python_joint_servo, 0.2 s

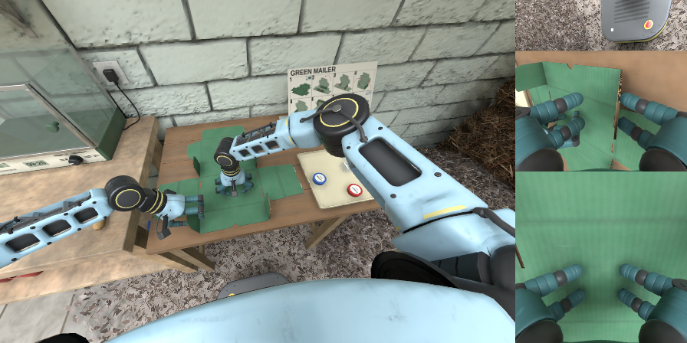R joints 90 4 -123 74 101 -58 -22, 472 0 0, 0 0 -100, 2 100 0, 41, tips 19 -29 113, 19 29 113, -19 29 113, -19 -29 113. L joints 63 66 -89 121 88 -52 -42, 370 133 56, 0 -50 -87, 1 87 -50, 42, tips 19 29 113, 19 -29 113, -19 -29 113, -19 29 113. Torso joints 703. Base. Head -12 54. Camera 120 -13 593, 58 -12 -81, -21 -98 0
right.servo_j([1.573, 0.065, -2.154, 1.289, 1.754, -1.011, -0.382])
right.gripper.move(0.041)
right.move_thumb(0.019, -0.029, 0.113)
right.move_index(0.019, 0.029, 0.113)
right.move_middle(-0.019, 0.029, 0.113)
right.move_ring(-0.019, -0.029, 0.113)
left.servo_j([1.103, 1.151, -1.547, 2.114, 1.541, -0.910, -0.731])
left.gripper.move(0.042)
left.move_thumb(0.019, 0.029, 0.113)
left.move_index(0.019, -0.029, 0.113)
left.move_middle(-0.019, -0.029, 0.113)
left.move_ring(-0.019, 0.029, 0.113)
torso.move(0.703)
base.move(0.000, 0.000, 0.000)
head.move(-0.210, 0.943)

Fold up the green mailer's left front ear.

right.servo_j([1.550, 0.058, -2.163, 1.269, 1.748, -0.998, -0.389])
right.gripper.move(0.049)
right.move_thumb(0.019, -0.034, 0.116)
right.move_index(0.019, 0.036, 0.116)
right.move_middle(-0.019, 0.035, 0.116)
right.move_ring(-0.019, -0.033, 0.116)
left.servo_j([1.131, 1.024, -1.570, 2.105, 1.465, -0.913, -0.585])
left.gripper.move(0.041)
left.move_thumb(0.019, 0.028, 0.113)
left.move_ring(-0.019, 0.028, 0.113)
torso.move(0.701)
